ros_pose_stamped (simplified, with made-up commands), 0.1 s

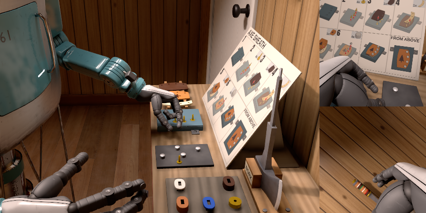R 416 -239 253, 45 89 9, 89 -45 5, 96, tips 15 -12 123, 21 106 124, 4 106 125. L 409 235 63, 49 -49 -72, -69 -72 1, 7, tips 15 -31 124, 15 -62 126, 7 -44 74. Base. Camera 584 -595 552, -22 86 -45, 97 25 -1
right_pose: {position: {x: 0.4156, y: -0.2389, z: 0.2527}, orientation: {x: -0.567, y: -0.368, z: -0.636, w: 0.373}}
right_gripper: {position: 0.0960}
right_thumb: {thumb_x: 0.0150, thumb_y: -0.0120, thumb_z: 0.1231}
right_index: {index_x: 0.0212, index_y: 0.1056, index_z: 0.1243}
right_middle: {middle_x: 0.0040, middle_y: 0.1063, middle_z: 0.1253}
left_pose: {position: {x: 0.4090, y: 0.2354, z: 0.0631}, orientation: {x: 0.862, y: -0.342, z: 0.344, w: 0.145}}
left_gripper: {position: 0.0067}
left_thumb: {thumb_x: 0.0153, thumb_y: -0.0314, thumb_z: 0.1241}
left_index: {index_x: 0.0153, index_y: -0.0622, index_z: 0.1256}
left_middle: {middle_x: 0.0066, middle_y: -0.0439, middle_z: 0.0744}
base: {forward: 0.0000, left: 0.0000, turn_left: 0.000}

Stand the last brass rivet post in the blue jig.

right_pose: {position: {x: 0.4156, y: -0.2390, z: 0.2528}, orientation: {x: -0.567, y: -0.368, z: -0.636, w: 0.373}}
left_pose: {position: {x: 0.4162, y: 0.1940, z: 0.0552}, orientation: {x: 0.829, y: -0.413, z: 0.336, w: 0.170}}
left_thumb: {thumb_x: 0.0152, thumb_y: -0.0315, thumb_z: 0.1241}
left_index: {index_x: 0.0156, index_y: -0.0629, index_z: 0.1256}
base: {forward: -0.0002, left: 0.0001, turn_left: 0.000}
